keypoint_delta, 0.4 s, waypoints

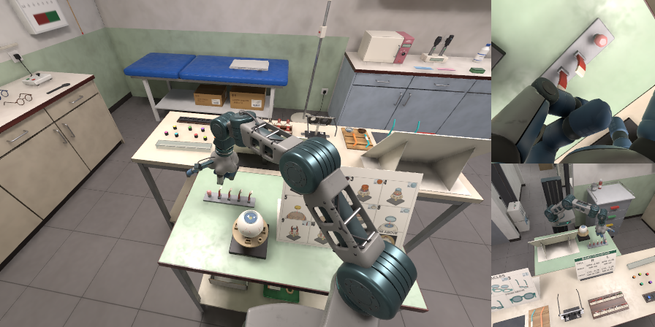R -91 608 529, -12 99 2, 14 -1 99, 42, tips 0 19 134, 126 0 136, 0 81 157, 24 0 98. Base. Camera 733, 0 69 72, 100 0 0

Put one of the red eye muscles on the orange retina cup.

R492512511505500503505501494t500500500i499500501m500500500r500500502 B500500500
